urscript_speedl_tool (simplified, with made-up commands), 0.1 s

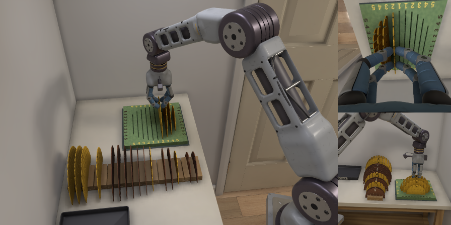R -34 739 954, 0 100 0, -99 0 -10, 2, tips 18 -10 146, 18 8 146, -18 9 146, -18 -9 146. Base. Camera 854, 0 64 77, 100 0 0

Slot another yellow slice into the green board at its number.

speedl(in_tool([0.005, 0.000, -0.060, 0.00, 0.00, 0.00]), a=5)
rq_move(252)
set_thumb([0.000, 0.000, 0.000])
set_index([0.000, 0.000, 0.000])
set_middle([0.000, 0.000, 0.000])
set_ring([0.000, 0.000, 0.000])
set_base([0.000, 0.000, 0.00])
